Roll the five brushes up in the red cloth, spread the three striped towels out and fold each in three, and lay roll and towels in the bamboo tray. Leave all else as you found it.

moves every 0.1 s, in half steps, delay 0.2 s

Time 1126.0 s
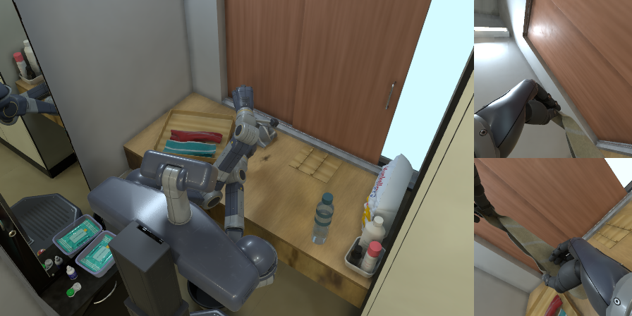C546 R497797568460505592592501540030t515525624i521569625m504569625r487570621l473572609e490827439 L503752574495553585503585447000t512456624i522452625m503448626r487453622l473451610e465812500

hold
hold
hold
hold
hold
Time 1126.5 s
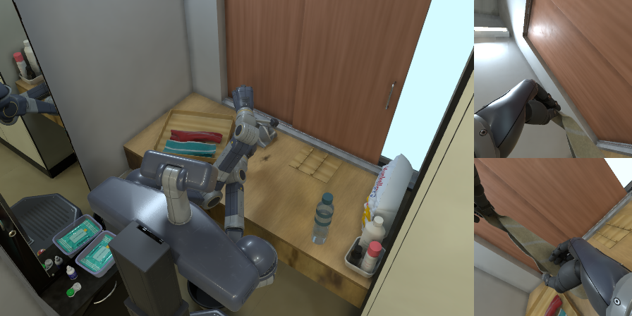C546 R497797568460505592592501540030t515525624i521569625m504569625r487570621l473572609e490827439 L503752574495553585503585447000t512456624i522452625m503448626r487453622l473451610e465812500

hold
hold
hold
hold
hold
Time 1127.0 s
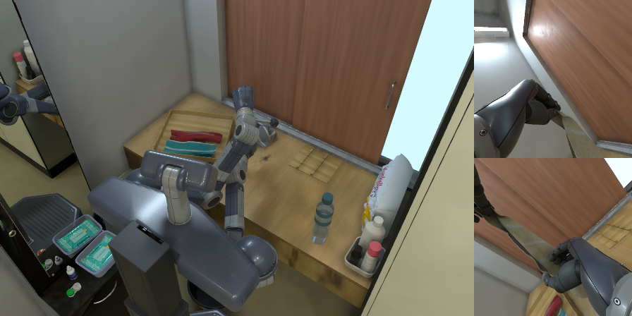C546 R497797568460505592592501540030t515525624i521569625m504569625r487570621l473572609e490827439 L503752574495553585503585447000t512456624i522452625m503448626r487453622l473451610e465812500

hold
hold
hold
hold
hold
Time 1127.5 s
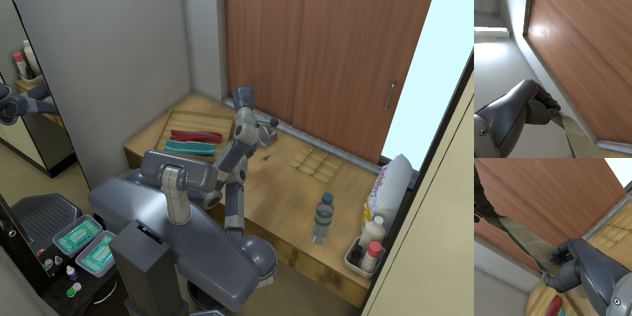C546 R497797568460505592592501540030t515525624i521569625m504569625r487570621l473572609e490827439 L503752574495553585503585447000t512456624i522452625m503448626r487453622l473451610e465812500

hold
R501500499500492500500
R501500499500486500500
R504498499500484500500
R501498499500482500500
R501498499501482499500
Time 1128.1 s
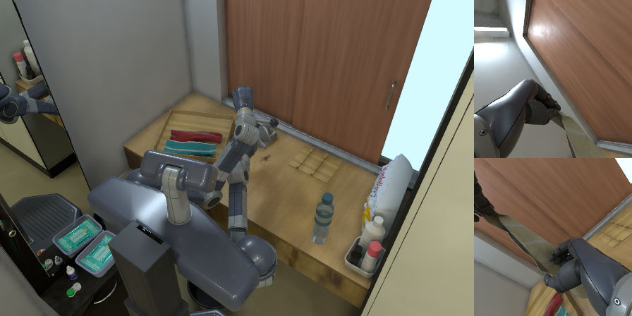C546 R497797568453505588588501547030t515525624i521569625m504569625r487570621l473572609e495828440 L503752574495553585503585447000t512456624i522452625m503448626r487453622l473451610e465812500

R500498497501484499500
R497500497500488500500
R493500495500490500500
R490500495500492500500
R493498495500492500500
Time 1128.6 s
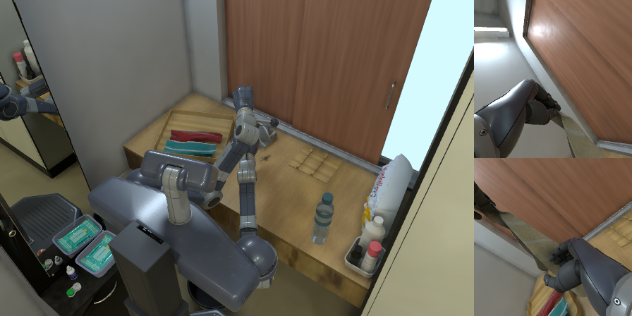C546 R496797568441505581581500559030t515525624i521569625m504569625r487570621l473572609e505828440 L503752574495553585503585447000t512456624i522452625m503448626r487453622l473451610e465812500

R493498495500492500500
R492498494500494500500
R490498495500496500500
R489498494
R489498494
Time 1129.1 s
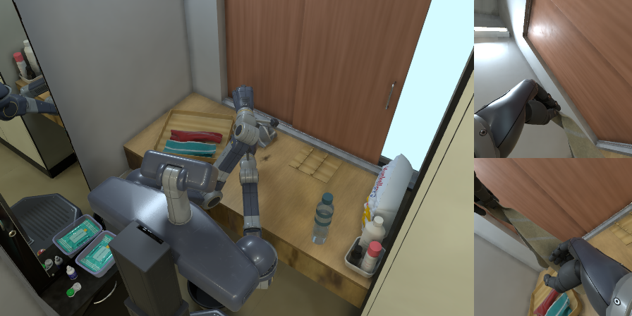C546 R495797567437505577578501563030t515525624i521569625m504569625r487570621l473572609e508828440 L503752574495553585503585447000t512456624i522452625m503448626r487453622l473451610e465812500

R487498495
R489498497
R489498497
R489498497
R486500499
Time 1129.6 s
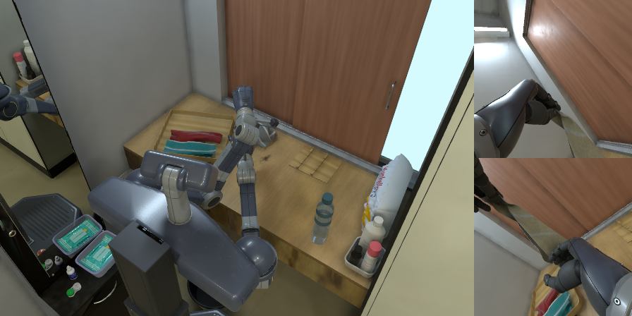C546 R491797567437505577577500564030t515525624i521569625m504569625r487570621l473572609e506829440 L503752574495553585503585447000t512456624i522452625m503448626r487453622l473451610e465812500

R486500499
R487498501
R492498500
hold
hold
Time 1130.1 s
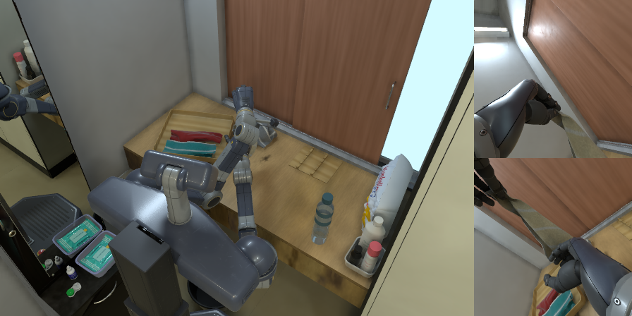C546 R488797567436505577577501564030t515525624i521569625m504569625r487570621l473572609e504829440 L503752574495553585503585447000t512456624i522452625m503448626r487453622l473451610e465812500

hold
hold
hold
hold
hold
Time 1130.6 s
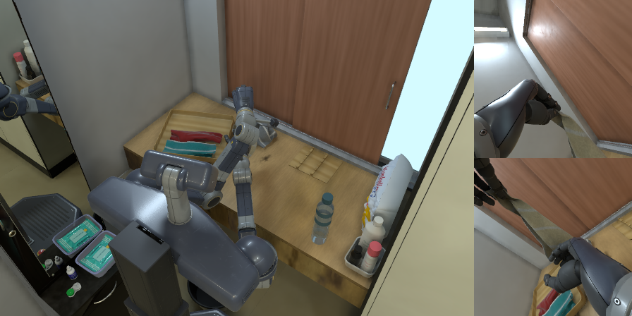C546 R488797567436505577577501564030t515525624i521569625m504569625r487570621l473572609e504828440 L503752574495553585503585447000t512456624i522452625m503448626r487453622l473451610e465812500

hold
hold
hold
hold
hold
hold
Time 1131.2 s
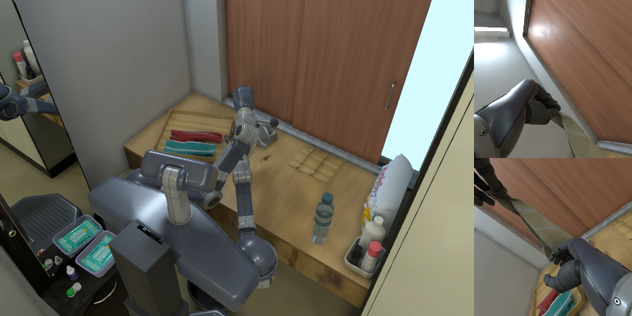C546 R488797567436505577577501564030t515525624i521569625m504569625r487570621l473572609e504828440 L503752574495553585503585447000t512456624i522452625m503448626r487453622l473451610e465812500

Le494496508
Le479490530
L500498497e462482551
Le456474559
Le455468557
Le455462554
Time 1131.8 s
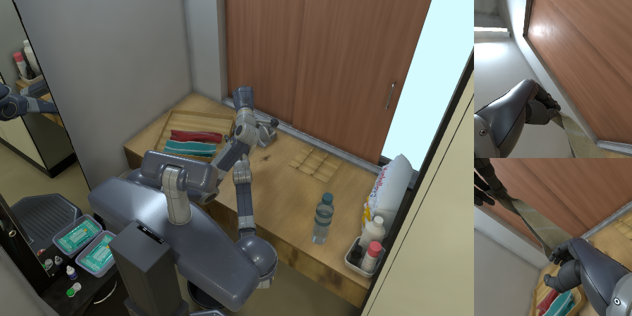C546 R488797567436505577577501564030t515525624i521569625m504569625r487570621l473572609e504828440 L503752574495553585503585447000t512456624i522452625m503448626r487453622l473451610e458808510

Le455454552
Le455450549
Le457444545
Le457438542
L502498496e464434535
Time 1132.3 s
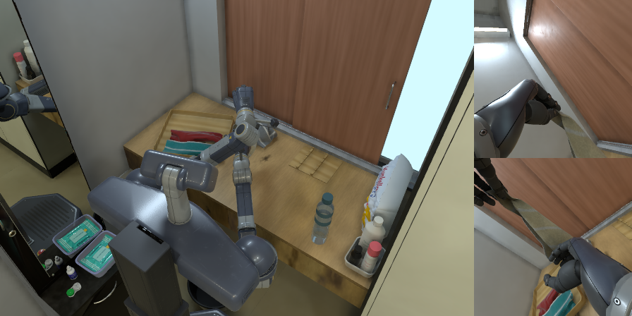C546 R488797567436505577577501564030t515525624i521569625m504569625r487570621l473572609e504828440 L503752574495553585503585447000t512456624i522452625m503448626r487453622l473451610e448799521

Le463432531
Le466426525
L499498496499500501500e469422520
Le470420514
Re501494499 L500498497e477420507
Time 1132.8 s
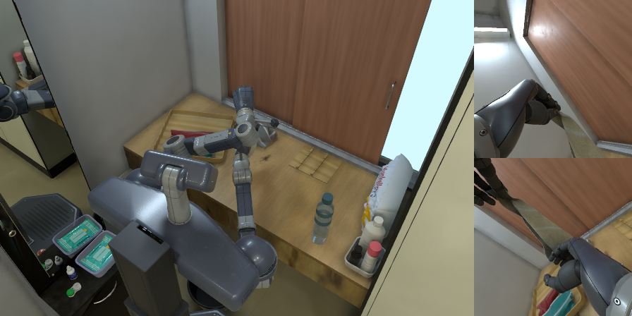C546 R488797567436505577577501564030t515525624i521569625m504569625r487570621l473572609e504828440 L503752574495553585503585448000t512456624i522452625m503449626r487453622l473451610e437780531

Le480420502
hold
Le499484499
R500496497
hold
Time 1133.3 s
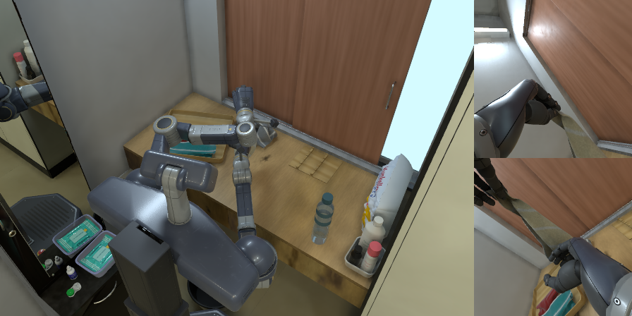C546 R488797567436505577577501564030t515525624i521569625m504569625r487570621l473572609e504829440 L503752574494553585503585447000t512456624i522452625m503449626r487453622l473451610e431761532

hold
hold
R497498497501510501500
R496496498501520501500
R490498498500524500500
R492498500500526500500
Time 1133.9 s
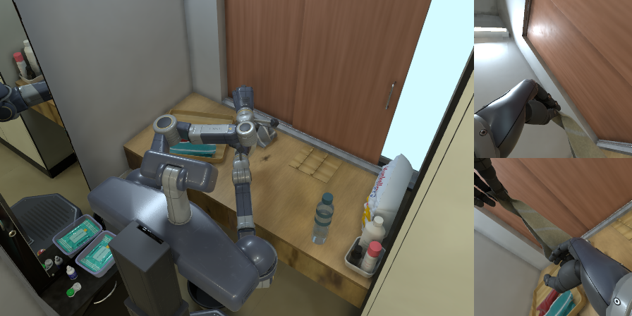C546 R488797568439504579579501561030t515525624i521569625m504569625r487570621l473572609e501829440 L503752574494553585503585447000t512456624i522452625m503449626r487453622l473451610e431760532

R494500500500526500500
R494500500500524500500
R494498500500524500500
R494498500500524500500
R496496501500524500500
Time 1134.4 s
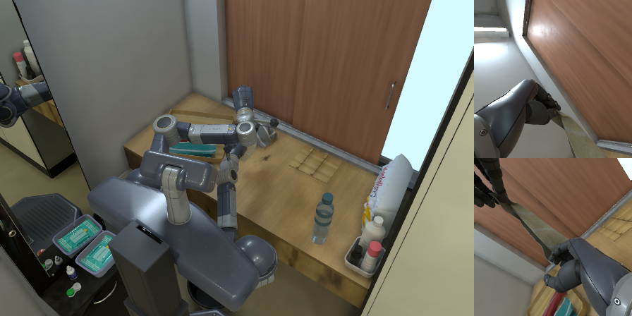C546 R487797569458505591591501542030t515525624i521569625m504569625r487570621l473572609e483825439 L503752574494553585503585447000t512456624i522452625m503449626r487453622l473451610e431760532

R497496506500526500500
R498496507500526500500
R498494507500524500500
R500496506500524500500
R500496506501522499500
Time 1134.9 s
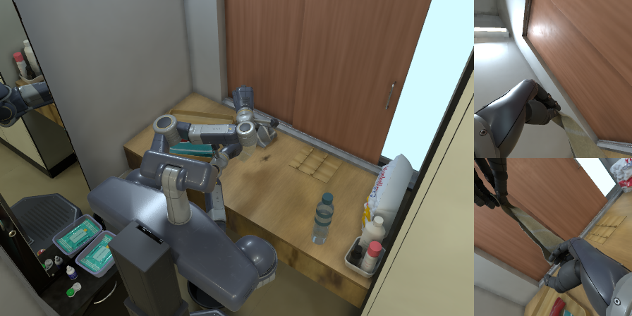C546 R486797571483505598599501517030t515525624i521569625m504569625r487570621l473572609e476818444 L503752574494553585503585447000t512456624i522452625m503449626r487453622l473451610e431760532

R500496506501516499500
R504496504500508500500
R504498502
R503498503
R503496503
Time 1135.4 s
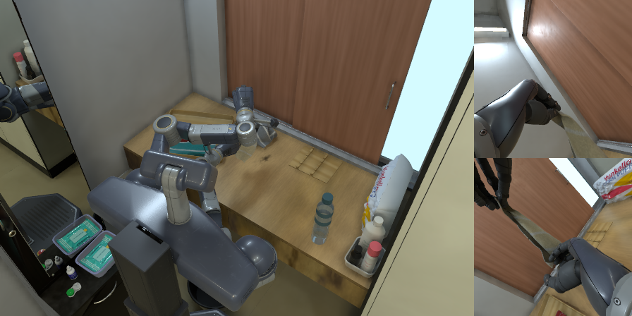C546 R487797573498505600600501502030t515525624i521569625m504569625r487570621l473572609e476813448 L503752574494553585503585447000t512456624i522452625m503449626r487453622l473451610e431760532

R503496503
hold
hold
R502498496
hold
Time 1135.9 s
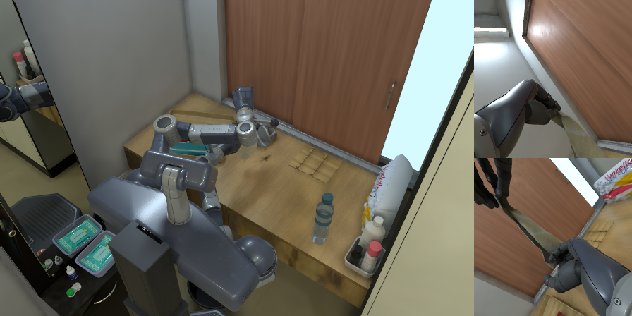C546 R488796575497505600600501503030t515525624i521569625m504569625r487570621l473572609e476812449 L503752574494553585503585447000t512456624i522452625m503449626r487453622l473451610e431760532

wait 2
R502498482
R502498466
R502498460
R502496460
R503496462
R503496465
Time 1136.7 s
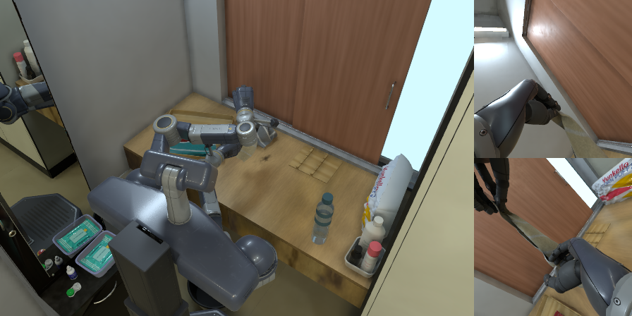C546 R488796568497505600600501503030t515525624i521569625m504569625r487570621l473572609e475818443 L503752574494553585503585447000t512456624i522452625m503449626r487453622l473451610e431760532

R501498477 Le507534502
R500498492 Le515562502
Le521572497
Le523572493
Le526572487
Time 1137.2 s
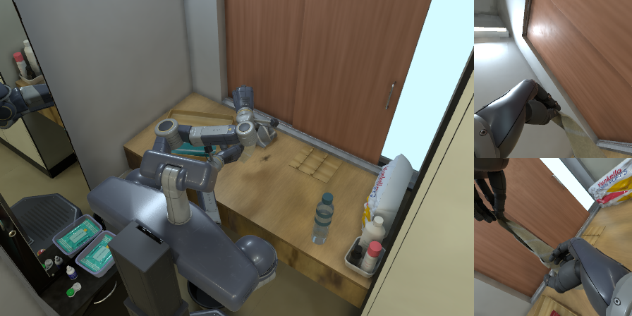C546 R488796563497505600600501503030t515525624i521569625m504569625r487570621l473572609e475821440 L503752574495553584503585447000t512456624i522452625m503449626r487453622l473451610e434771532

Le528568483
R501500489 L500498494503502503500e519550485
R502500479 L502498493502506509500e500524494
R506498473 L503500492504508513500
R506496473 L503498492505510514500
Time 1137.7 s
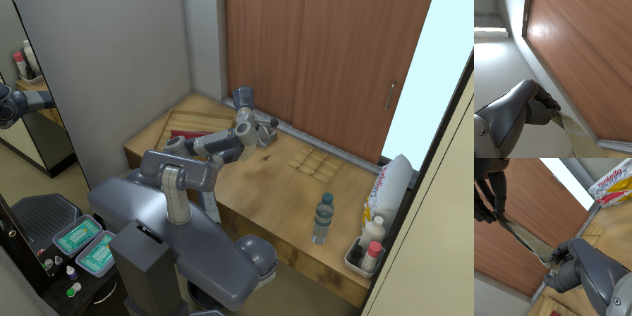C546 R489796562497505600600501503030t515525624i521569625m504569625r487570621l473572609e475822438 L503752574495553585500585447000t512456624i522452625m503449626r487453622l473451610e438785529

R507498478500498500500e497512484 L506500492505512514500
R511500482 L506500492505512517500
R512502484500498500500 L506500492505512520500
R514500482500496500500 L506498489505514520500
R514500482 L506498489505516523500
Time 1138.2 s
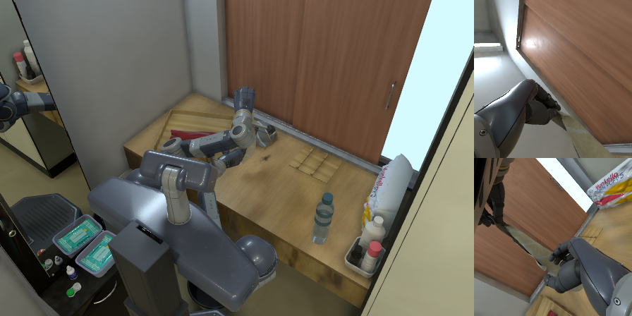C546 R490796556496505600600501504030t515525624i521569625m504569625r487570621l473572609e475825433 L504752573496549587482585451000t511456624i522452625m503448626r487453622l473451610e433786530

R512502481500496500500 L506498489505516523500
R514502479 L506500489506516522500e470490506
R517502480501496501500 L506500489506518524500
R517502480 L506498489507518526500
R517502477500496500500 L506498489506518524500
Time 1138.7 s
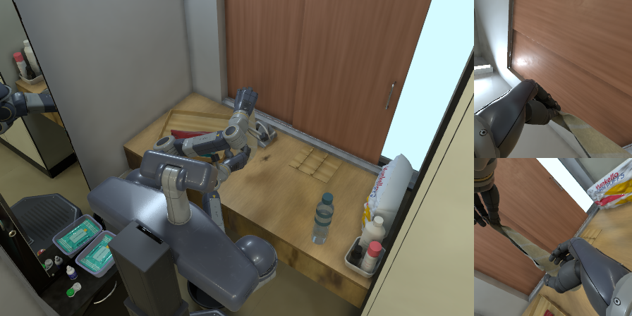C546 R494797552493505600600501507030t515525624i521569625m504569625r487570621l473572609e478829429 L506752571499544590457581460000t511456624i522453625m503448627r487453622l473451610e426783532

R517502477 L506500489504518526500
R517500477501496499500 L506500489506518527500
R517502477500496500500 L508498488507520526500
R520502477500496500500 L506498489507520526500t507476489
R520502477500496500500 L506500489506518527500e469472501
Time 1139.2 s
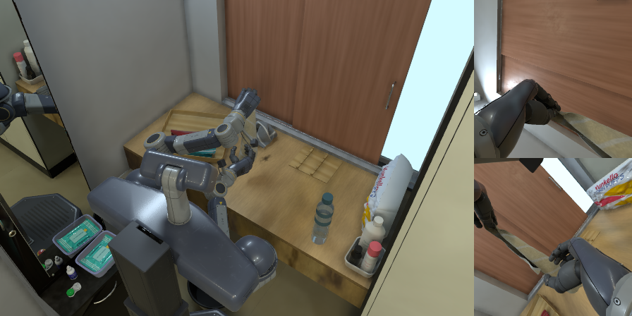C546 R498798547489505599599501511030t515525624i521569625m504569625r487570621l473572609e480833425 L508752569504540592435570472000t511456624i522453625m503448627r487453622l473451610e419781532

R520502477500496500500 L506500489506518527500e473466500
R518502475500496500500 L506498489506518527500e470468500
R518502475500496500500 L506498489507518526500e472468499
R517502477503496500500 L506498489506518524500
R518502478503496500500 L508498490504518526500
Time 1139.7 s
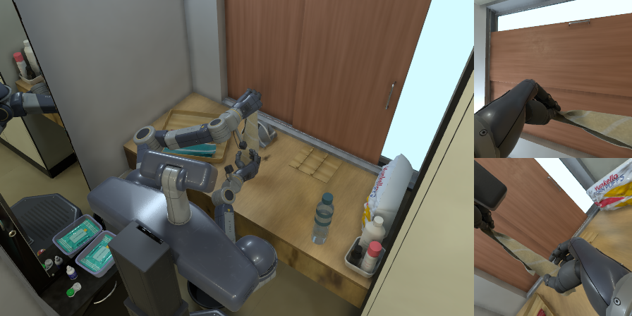C546 R503799540485506599599501515030t515525624i521569625m504569625r487570621l473572609e485837418 L510752566511536593414550491000t510456623i522453624m503447627r487453622l473451610e409771532

R518502478500496500500 L506498492504518526500
R515502478500496500500 L506498489506518524500
R515502478500496500500 L505498490506516522500
R517502480500496500500 L505498490505516520500
R515502481 L505498490503514521500
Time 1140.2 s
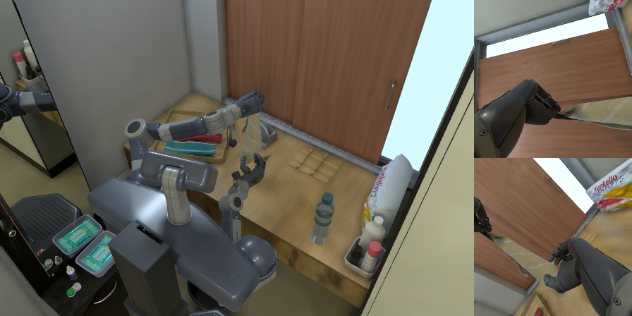C546 R508800535481505598598501519030t515525624i521569625m504569625r487570621l473572609e490840413 L512752564518534592404528509000t510456623i522454624m503447627r487453622l473451610e404761531

R514500482500498500500 L506498492505514520500
R512500484500496500500 L505498493505514517500e501492499
R512502484 L503500492505512517500e504500502
R511502485500498500500 L503500492503510516500e506494500
R509500486 L505496493502510514500e506494500
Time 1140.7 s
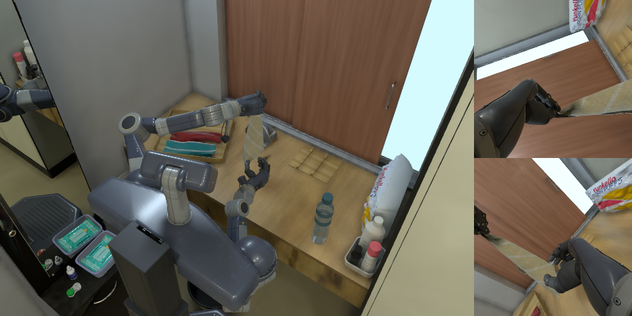C546 R511800531478505597598501522030t515525624i521569625m504569625r487570621l473572609e493841410 L514752563524534591403511521000t510456623i522454624m503447627r487453622l473451610e402756530

R508500488 L503496494501508510500e507500502
hold
hold
R500500497500498500500
R500498497
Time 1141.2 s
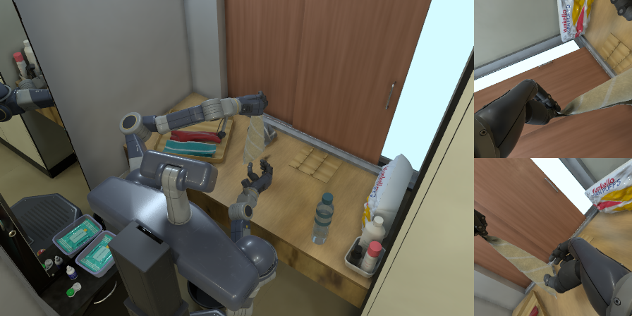C546 R513801528477505597597501523030t515525624i521569625m504569625r487570621l473572609e495841407 L514752562527535590404500529000t510456623i522454624m503447627r487453622l473451610e403755530

hold
hold
hold
hold
hold
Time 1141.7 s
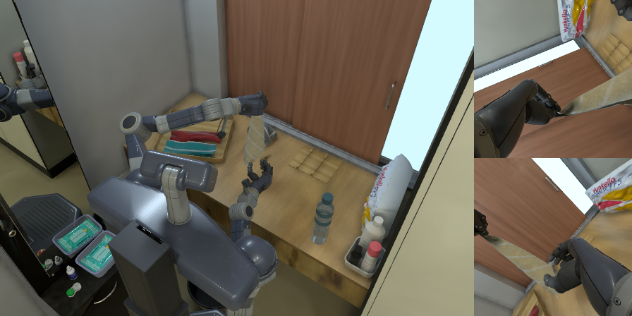C546 R513801528476505597597501524030t515525624i521569625m504569625r487570621l473572609e495841407 L514752562527535590404500529000t510456623i522454624m503447627r487453622l473451610e403755530

hold
hold
hold
hold
hold
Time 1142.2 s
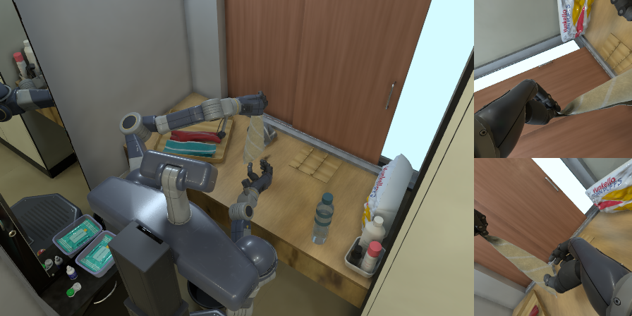C546 R513801528476505597597501524030t515525624i521569625m504569625r487570621l473572609e495841407 L514752562527535590404500529000t510456623i522454624m503447627r487453622l473451610e403755530

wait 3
L502500496505500506500e507502502
L502500496509502513500e511504503
L502498496512504516500e513508505
L499500496512504516500
L499500496513504518500e513498502
L500500494516506521500e515508505
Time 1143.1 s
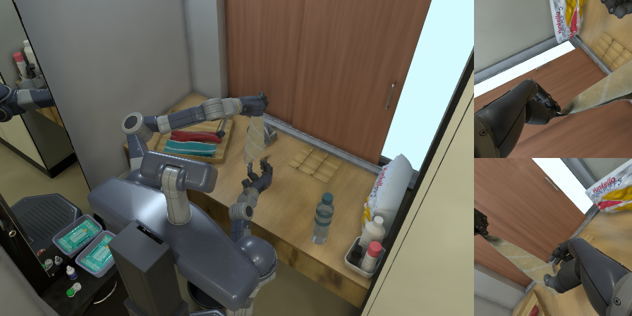C546 R513801528476505597597501524030t515525624i521569625m504569625r487570621l473572609e495841407 L514752562526531592405489530000t510455623i522454624m503447627r487453622l473451610e405756531

L502500496517506522500
L500500497517506522500
L502500496516506523500e514490501
L500500497517506525500e520502504
L500500497519506526500
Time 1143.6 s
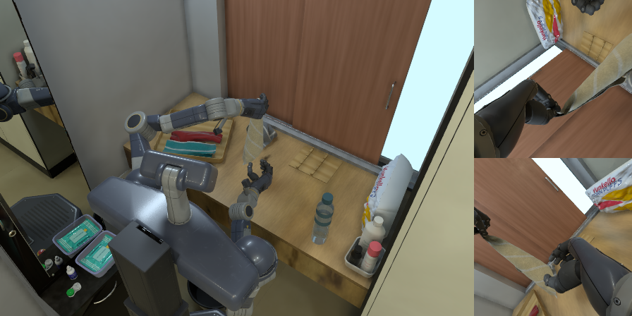C546 R513801528476505597597501524030t515525624i521569625m504569625r487570621l473572609e495841407 L514752562525522594411466532000t510455623i522454624m503447627r487453622l473451610e408754531

L499500496520506525500e515498502
L500498494520508525500e520506504
L500500497519508526500
L500500497517506525500
L499500496519506524500e513492499
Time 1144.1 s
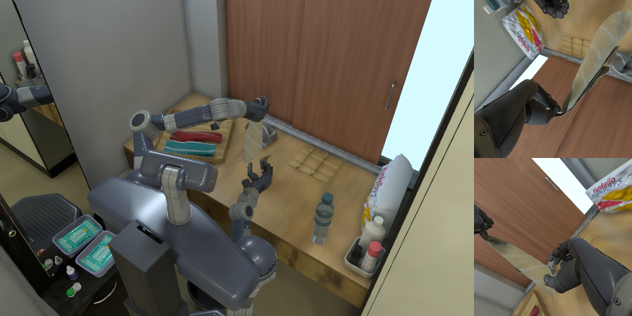C546 R513801528476505597597501524030t515525624i521569625m504569625r487570621l473572609e495841407 L514752562528511595425440529000t510455623i522454624m503447627r487453622l473451610e412753532

L499500496519506524500e517510504
L500500497516506523500
L500500497516504523500
L500500497516504521500
L499498496515506519500e508500500
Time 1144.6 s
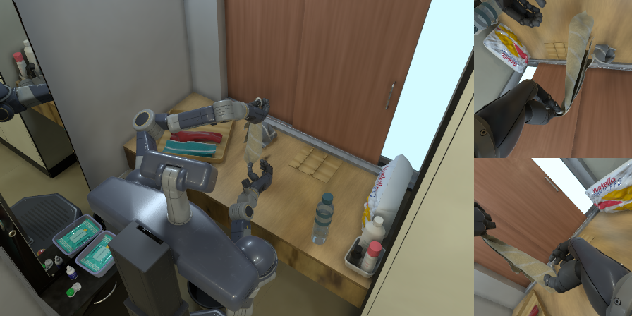C546 R513801528476505597597501524030t515525624i521569625m504569625r487570621l473572609e495841407 L514752562532503595443421521000t510455623i522454624m503446628r487453622l473451610e416751531

L497500497513506518500e511512503
L499500499511504515500
L500498497508502512500
L500498497507502507500
hold
